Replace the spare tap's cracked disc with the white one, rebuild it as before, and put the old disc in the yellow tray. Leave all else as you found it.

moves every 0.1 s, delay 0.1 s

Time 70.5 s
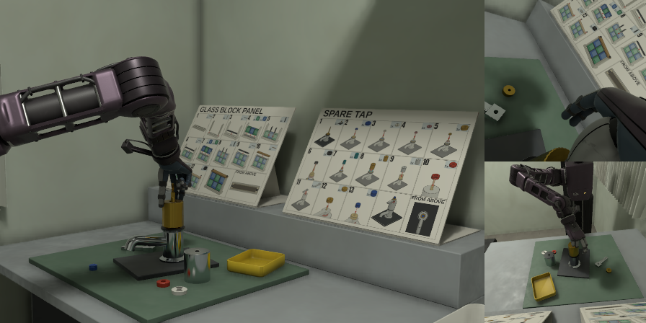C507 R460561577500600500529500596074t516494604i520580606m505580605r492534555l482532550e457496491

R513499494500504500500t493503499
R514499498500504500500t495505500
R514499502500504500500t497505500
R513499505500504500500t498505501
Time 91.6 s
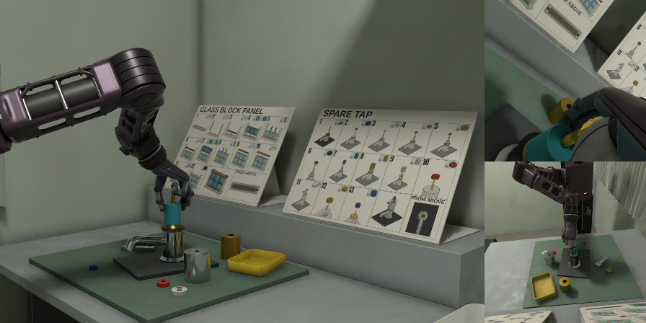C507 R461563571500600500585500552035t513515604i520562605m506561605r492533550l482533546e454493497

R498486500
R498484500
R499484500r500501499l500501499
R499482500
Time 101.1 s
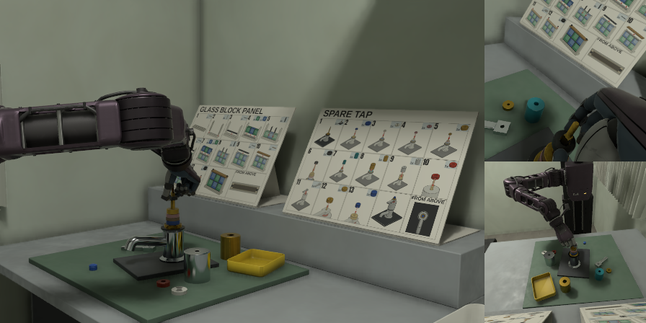C507 R461559571470594516548500588011t514523590i515555591m505537557r492533551l483533546e461510477

R498471499
R496479492t500504498i501494497m500501498r500501498l500501498
R493489482t500502499i501496498l500501499e498492481
R489500469t500501499m500501500
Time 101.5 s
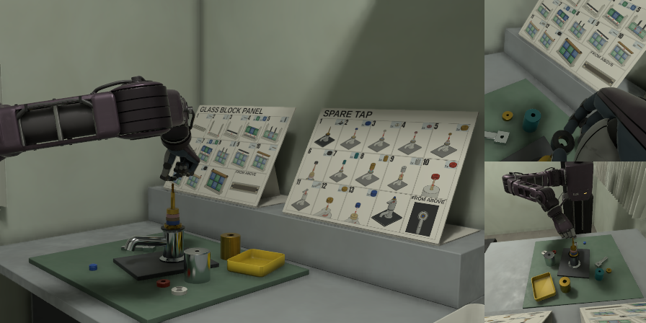C507 R460548570470594516548500588011t514523590i515554592m505537554r492534549l482533545e461506475

R485509460m500500502r500501500
R483517456r500501501l500500501
R483522457t500502499
R484527458t500503499i501495498
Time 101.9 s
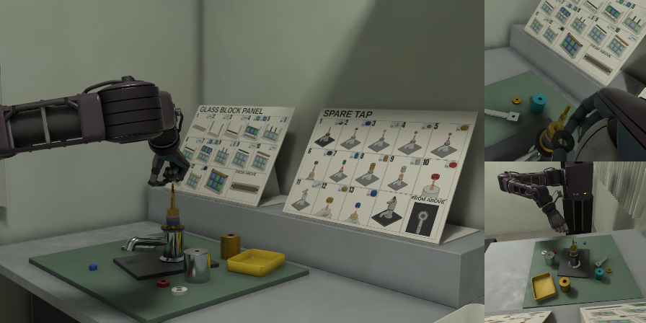C507 R456551555470594517548499588011t515523590i515554591m505538555r492535549l482534544e459507459

R485530460t500502499i501496499m500500499r499501499l500501499
R486533462i500497499l500501500
R487536465m500499500r500500501
R488539469t500501499
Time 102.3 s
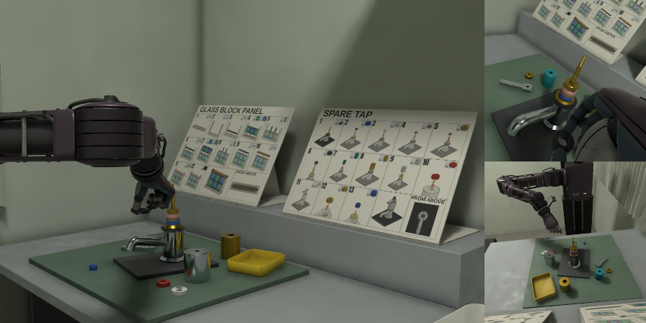C507 R450563538470594517548499588011t515523590i515555592m505538555r491536548l482535544e455514443

R489541473m500500501l501499501
R491545478
R493546484
R496543490e501509502
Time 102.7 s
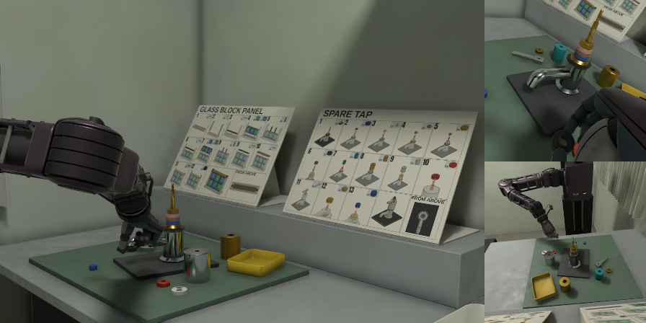C507 R446580526470594517548500588011t515523590i514555592m505537555r492535550l482534545e450521433

R498535495e504506507
R499524499e504505507
R499515500e502505504
R499508500i500499500
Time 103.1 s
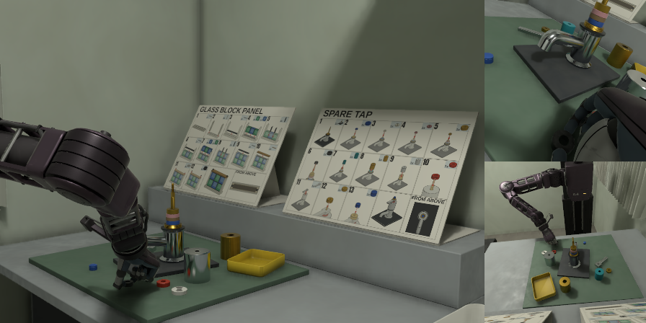C507 R445596523470594517548500588011t515523590i514555592m505537556r492535550l482534545e451524435

Rt500499500i500501500
Rt500496501i500503500
R499500501t499494500i499504499
hold
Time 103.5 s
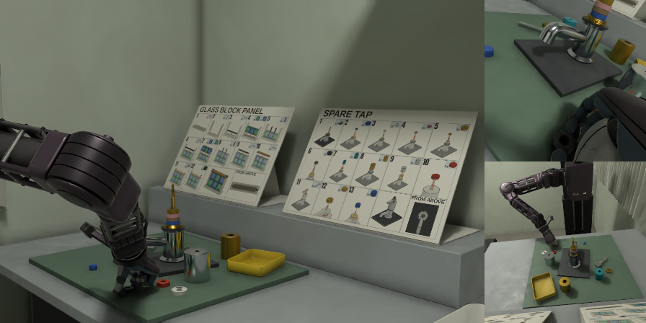C507 R445598522470594516548500588014t515521591i514557592m505537556r492535550l482534545e451525436

Rt500499500i500503500m500500503r500500502l500500501
Ri500502500m500499504l500500502
Rt500501500m500500505l500500503
R500500501m500500504r500500502
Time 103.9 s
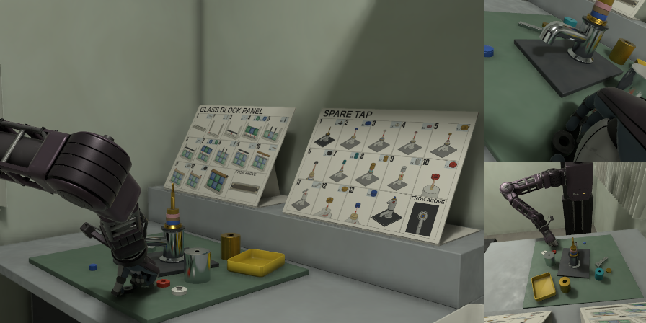C507 R445598523470594517548500588019t514518591i514560592m505537558r492535551l482534546e451525436

hold
Rr500500502l500500501
hold
hold
R499496501r500499501l500499501
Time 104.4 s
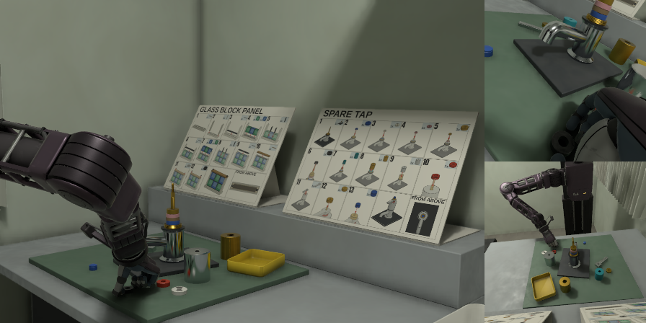C507 R445598523470594516548500588019t514518590i514561592m505537562r492535554l482534549e451525436

R499490501t499496500i499503500
R500479502
R501468504499498500500
R502459510500497500500t500499500i500501500
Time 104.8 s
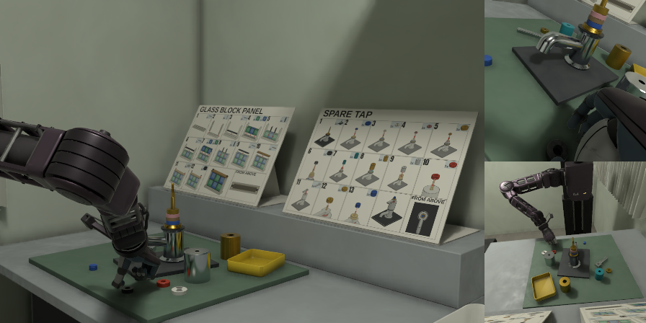C507 R445592523470594516548500588023t513515590i513564592m505537562r492534555l482533550e450523435

R504454516500496500500
R506454523500496500500
R508456528500496500500
R510459532500496500500
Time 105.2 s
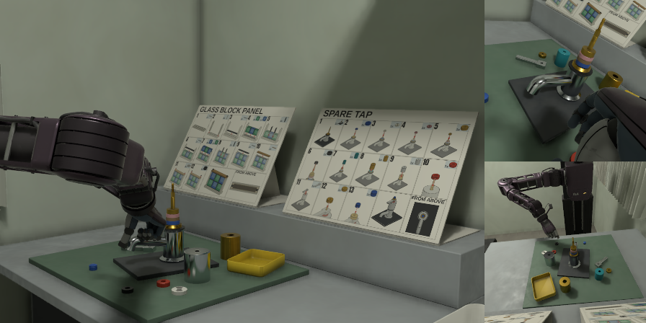C507 R447573530469594515543500590024t513514590i513564592m505537562r492534555l482533550e451518436

R511462536500496500500e514480533
R512466539500496500500
R513469541500496500500
R513473542500497500500
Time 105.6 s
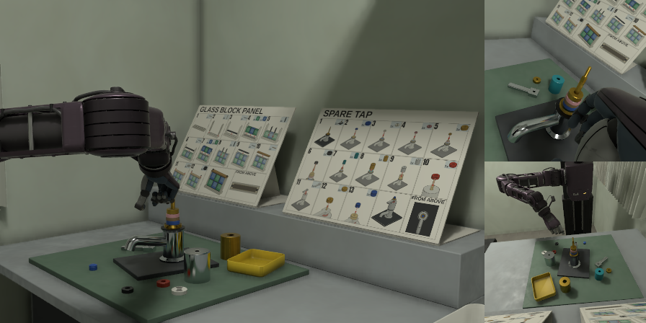C507 R452558545468594512537500593024t513514590i513564592m505537562r492534555l482533550e457510449

R513476544500497500500
R514481544500497500500
R513486543501497499500
R510495533501499499500e501496533
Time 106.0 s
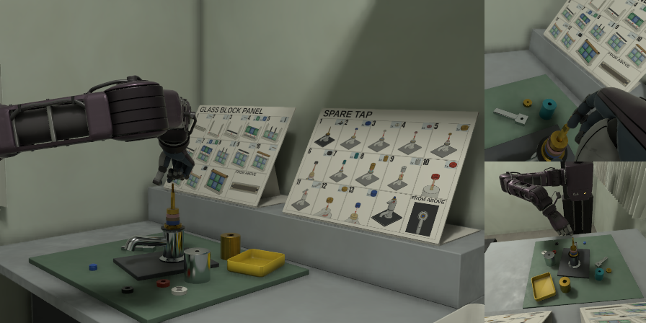C507 R458549563467594510532501595024t513514590i513564592m505537562r492534555l482533550e461506468

R506503521
R503504509
R500502503
hold
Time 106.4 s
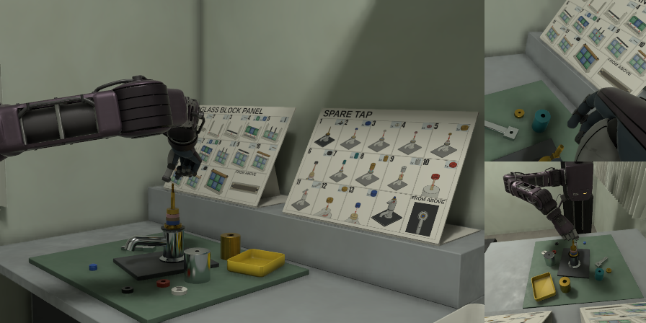C507 R461549571467594511532500595024t513514590i513564592m505537562r492534555l482533550e461505478

hold
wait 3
R498499499
hold
hold
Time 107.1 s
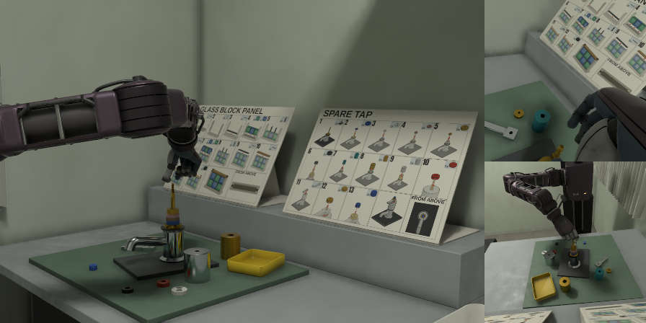C507 R461549571468594511532500595024t513514590i513564592m505537562r492534555l482533550e461505478

hold
R499510500
R499521500
R499530500
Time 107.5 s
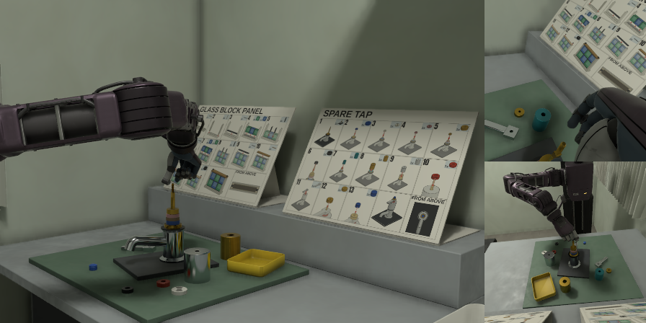C507 R461552571468594511532500595024t513514590i513564592m505537562r492534555l482533550e461506478

R499534501
R498532500
R498525500t501505500i501495500
R499515500
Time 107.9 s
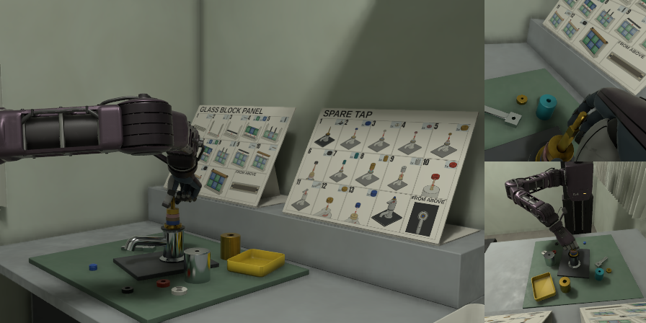C507 R461565571468594511532500595024t513514590i513564592m505537562r492534555l482533550e462512479

R499506500i500495500
Rt500502500i500495500
Ri501495500
Rt500502500i500499500
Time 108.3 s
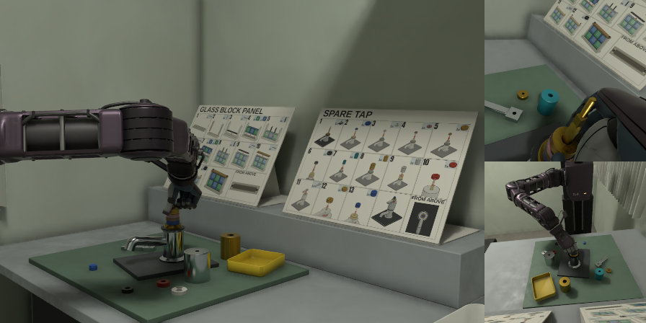C507 R461568571468594511532500595016t514519590i514558592m505537562r492534555l482533550e462515479

Rt500499500i500499500
Rt500502499i500496498
R498498500t500504498i501493497m500500497r500500497l501500498
R498496500t500506498i501492497e500496501
R499490500e500494500
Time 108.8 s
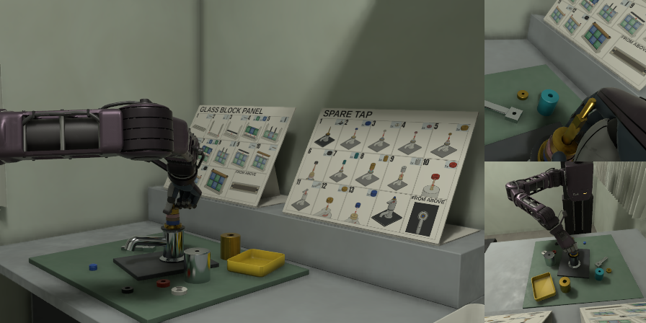C507 R461568571468594511532500595015t514520590i514557591m505537560r492534554l482533549e462515479

R499484500t500506498i501492497m500500497r500500498l501500498e499491498
R499479500r500500498
R498476500t500506498m500500497r500500498l500500498
R498474500
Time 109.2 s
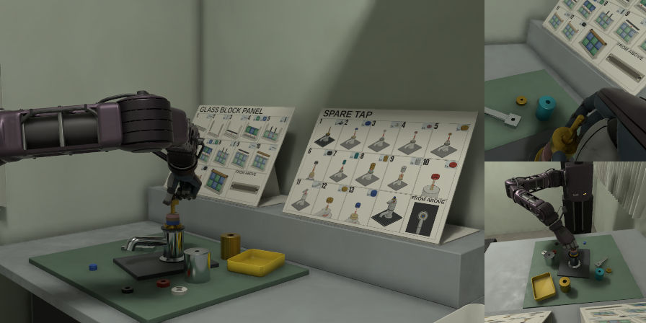C507 R461561571468594511532500595014t514521590i514557592m505537557r492534551l483533547e461511479

R498474500m500500498r500500498l500500498
R499474500
R497476500m500500498r500500498l500501498
R488483503
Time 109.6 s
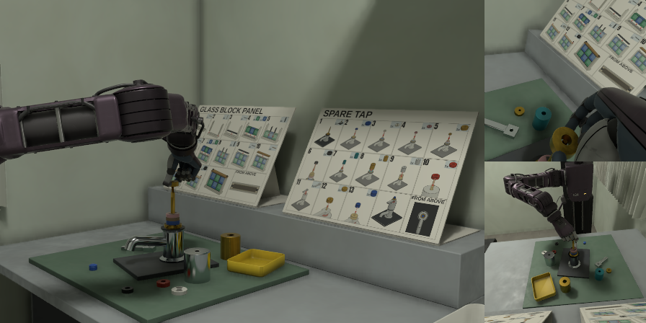C507 R461551571468594511532500595014t514521590i514557592m505537555r492534549l482533545e461507478

R476490507e499490505
R463503511m500501499r499501499l500501499e498489510
R454513514e498492514
R450523514e497496521
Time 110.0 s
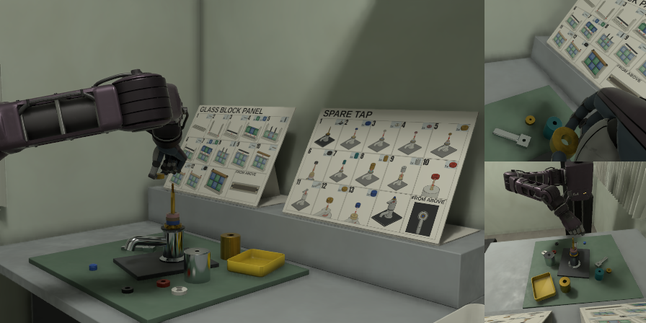C507 R450549574468594511532500595014t514521590i514557592m505538553r492535548l482534543e460503480

R451528514
R453532513r500501499l500501500
R455536512
R460540511
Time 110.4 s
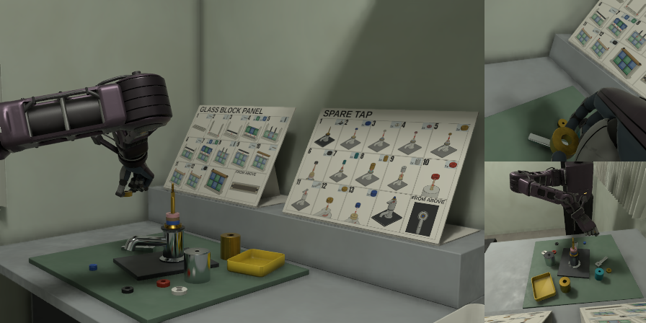C507 R430561580468594511532500595015t514521590i514557592m505538553r491535547l482535543e459503490

R465544510
R470548509
R476550507
R484547504e494538512
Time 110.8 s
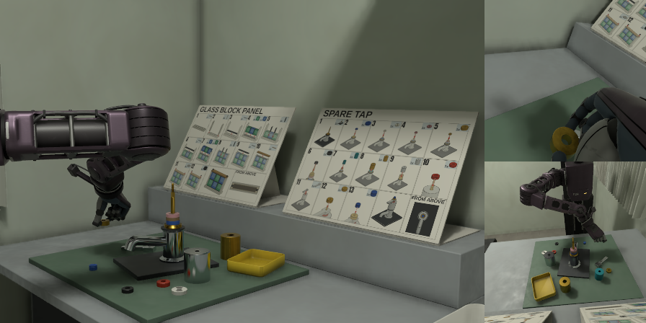C507 R416581584468594511532500595015t514521590i514557592m505538553r491536547l482535543e457516501

R491542502e494533507
R495531501e496522503
R498519500t500504499i501494498e497515501
R500508500t500501499i500498499
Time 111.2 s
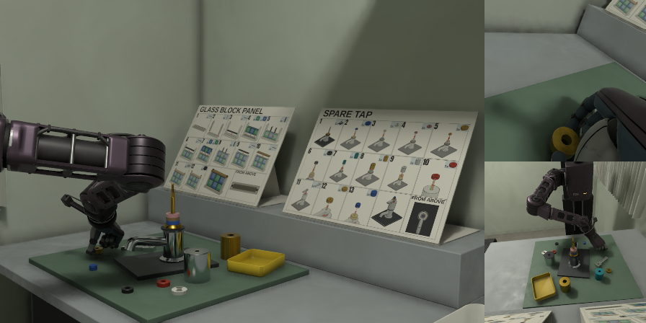C507 R413596585468594511532500595015t514521590i514557592m505538553r491536547l482535543e455530505

R499503500t500499500i500501500
Rt500496500i500503500
Rt499494501i499505500
Rt499494500i499506499m500499504r500500503l501498502
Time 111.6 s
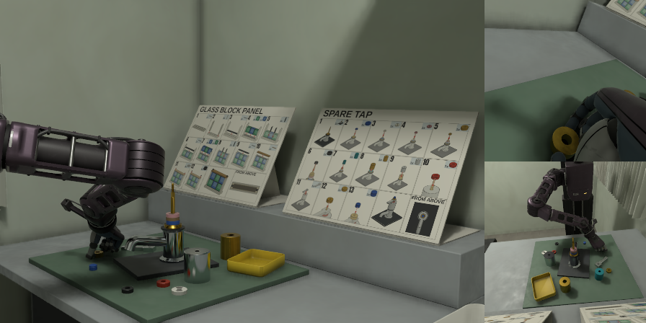C507 R413598585468594511532500595018t514518591i514559592m505538553r491536547l482535543e454532505

Rt500498500i500504500m500500505r500499503l500499502
R500499500i500501500m500500505r500498506l500499504
R499496500t500501500m500500505r500500504l500499502
R499490500t500498500i500502500m500499504r500500503l501498503
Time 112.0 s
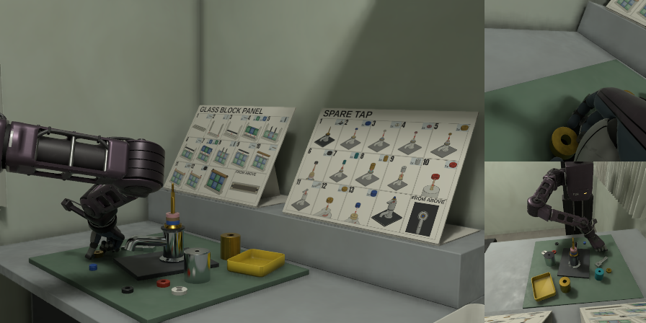C507 R413598585468594511532500595023t514515591i514564592m505538558r492534551l482534546e454532505

R500478500m500499503r500500502l501499503
R502466499500501500500
R507455498500503500500m500500501r500500502e506466493
R512450496500504500500l500500501
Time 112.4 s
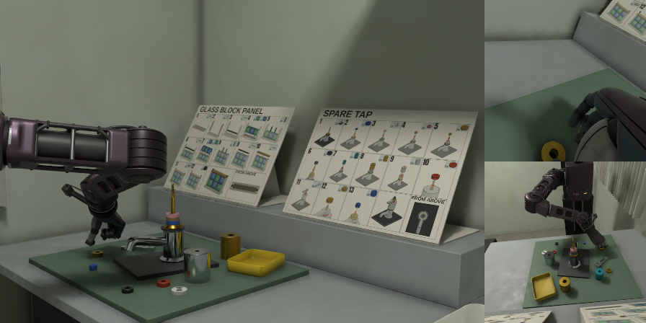C507 R414587584468594511533500594026t514513591i514566592m505536562r492534554l482533549e456527504

R518450494500504500500r500500501
R523452493500503500500e504461480
R529454492499504500500
R533457490499504500500
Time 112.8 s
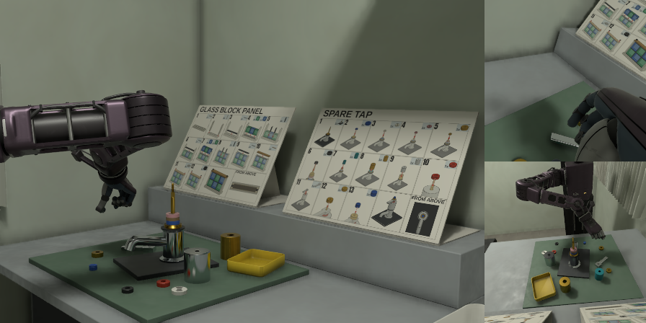C507 R423567582469594513539500592026t514513591i514566592m505537562r492534555l482532550e458511497

R537461489500504500500
R540466488500504500500
R543471487500504500500
R545476487500503500500
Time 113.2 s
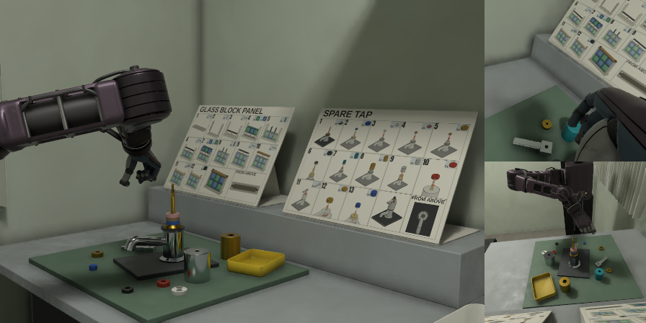C507 R439551577469594515544500590026t514513591i514566592m505537562r492534555l482532550e459501486

R546485487500503500500e501499480
R542494488
R530504492500501499500
R516510495
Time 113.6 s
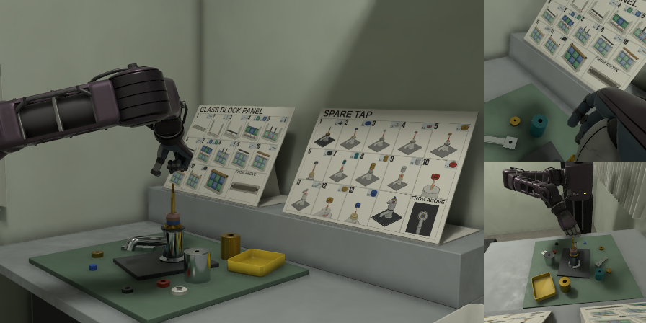C507 R458546572469594516547500588026t514513591i514566592m505537562r492534555l482532550e460500478

R505509498
hold
hold
hold
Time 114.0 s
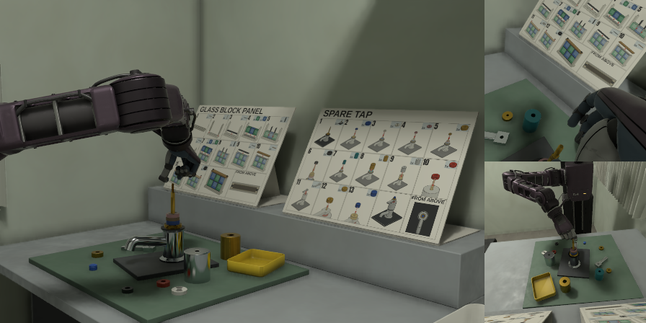C507 R461549571470594516547500588026t514513591i514566592m505537562r492534555l482532550e460503476

R499511500
R499524501500501500500
R499534501
R498537500
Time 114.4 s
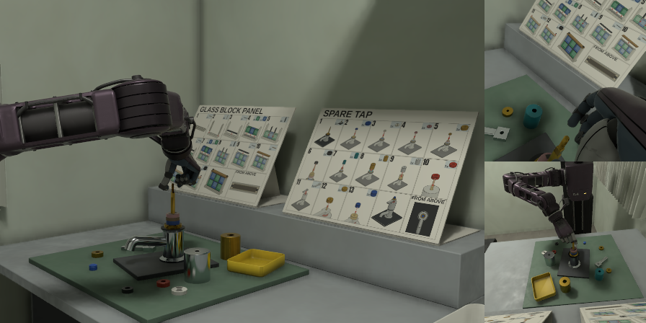C507 R461555571470594517548500588026t514513591i514566592m505537562r492534555l482532550e461505477

R498535500e502514505
R498529500t500505500i500495500e501510504
R499517500
Rt500504500i500495500
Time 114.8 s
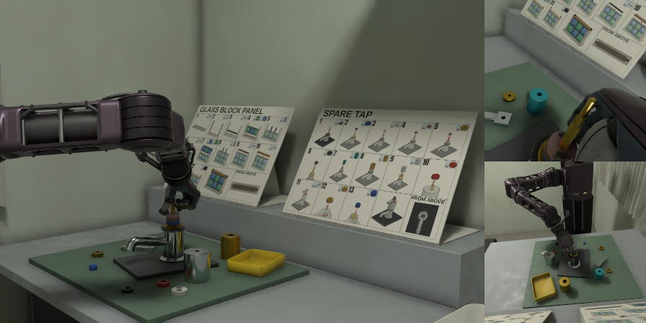C507 R461569571470594517548500588023t514515591i514563592m505537562r492534555l482532550e461511478

R499500500i501495500
Rt500501500i501495500
Rt500498500i500499500
Rt500501499i500497498m500500499r500500499
Rt500504498i500495497m500500497r500500497l501500498
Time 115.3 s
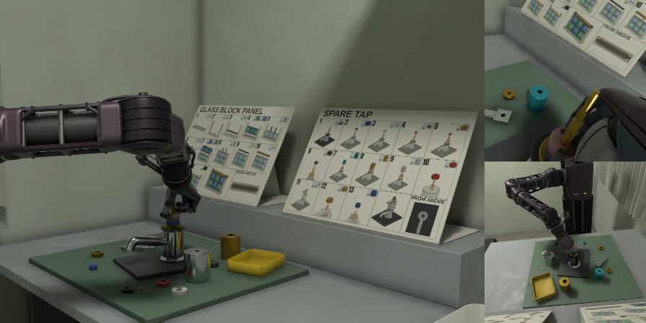C507 R461570571470594517548500588019t514517591i514559592m505537562r492534555l482532550e462512479

R498498500i501494497
R498496500t500505499i501492498m500500497
R498489500t500505499m500500497r500500498l501500498
R498483500i501493498r500500498
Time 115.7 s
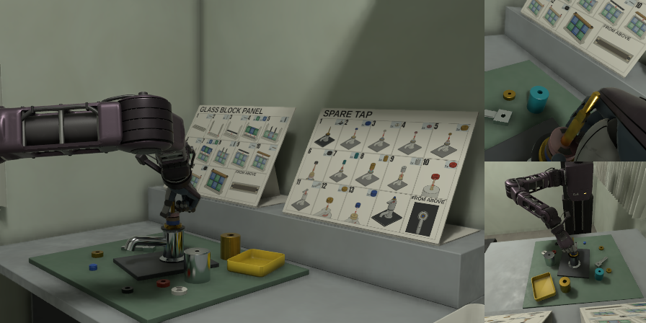C507 R461569572470594517548500588017t514518590i514558591m505537559r492534553l483532548e461511479

R498477500t501502500i501495499m500500497r500500498l500500498
R498473500t501501500i501496499r500500498
R498472500r500501498l500501499
R499472500t500501499
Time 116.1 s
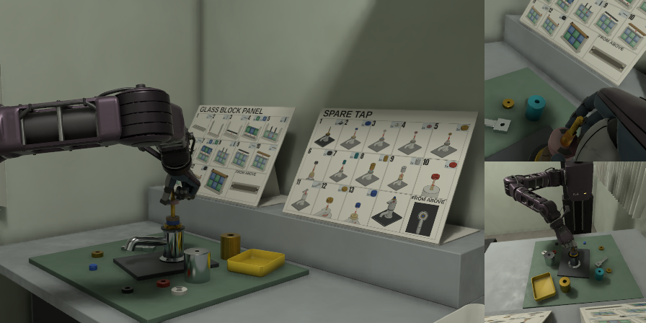C507 R461561571470594517548500588017t514519591i514559592m505537556r492534550l483532546e461508477

R499472500
R500474499e498488499
R506481492e498490491
R514490484
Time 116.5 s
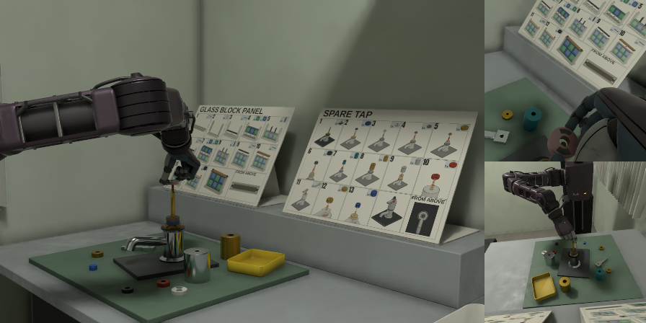C507 R461550571470594517548500588017t514518591i514559592m505537555r492535549l482533545e460503476

R523503473
R529515466
R532523464
R531528465499500500500
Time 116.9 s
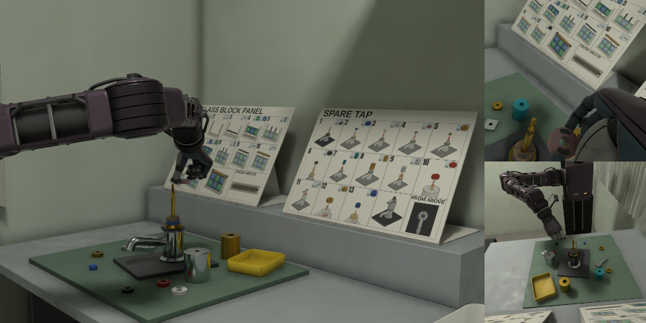C507 R470550561470594517548500588017t514518591i514559592m505537555r492535549l482533545e460506467

R529533467t499502499i500494498l500501500
R527537469t500503499l500501499
R524541472t500504498i501493497m500501499r500501499e498519488
R521544475t500505498m500501498r500501498l500501499e498517492
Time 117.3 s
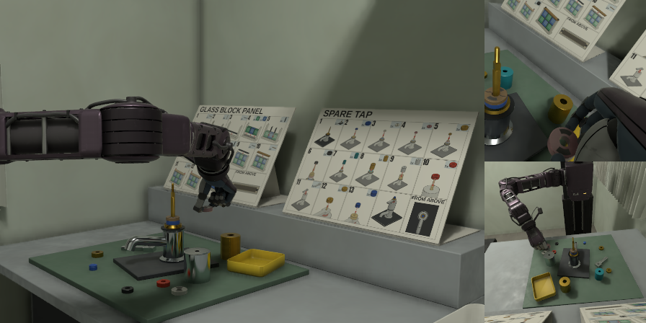C507 R483564547470594516548500588017t514518591i514558592m505537555r492535549l482534545e460515459

R518548479i502492497l500501499
R514550484i501492497
R508547490m500500499l500500499
R504541494
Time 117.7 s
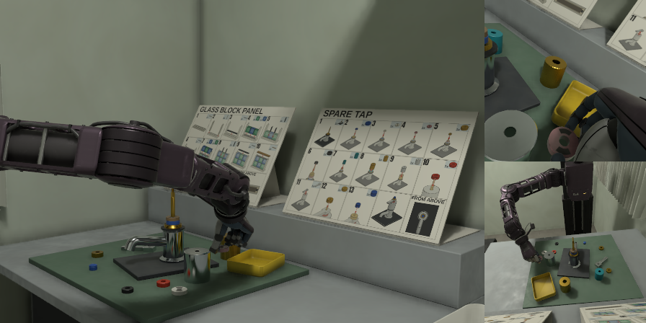C507 R492584538469594516548501588017t514519591i514558592m505538553r492536548l482535543e460524457

R501529498
R499518500t500504499i501494498
R498508500t500501499i500498499
Rt500499500i500501500
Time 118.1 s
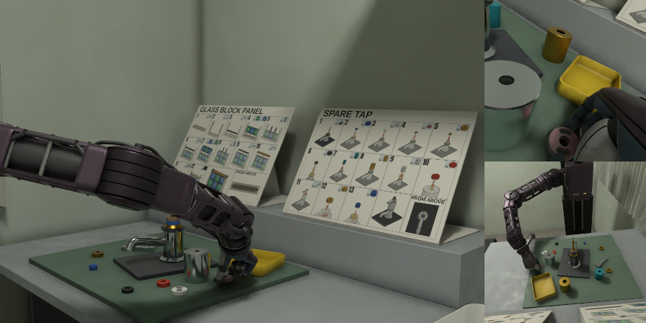C507 R493597537469594516548501588017t514519591i514558592m505538553r492536547l482535543e459531460

R499499500t500496500i500503500
Rt499494500i499505500
R499499501t499494500i499506500m500499504r500500501l500499503
Rt499498500i499504500m500500505r500498505
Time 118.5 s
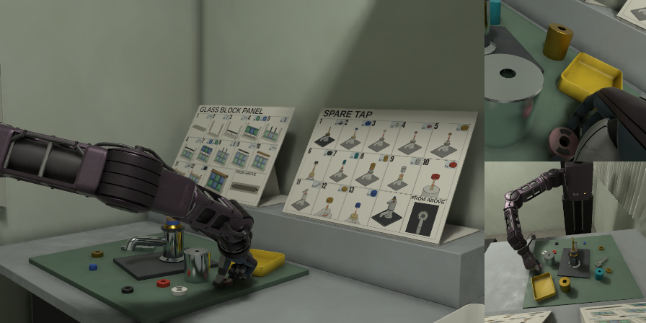C507 R493598536470594516548500588022t514515591i514561592m505538553r492536547l482535543e459532460

Rt500501500m500500505r500499504l501498505
Rm500500505l500500503
R499497500m500500504r500500502l500500502
R499493500m500499504l500500501
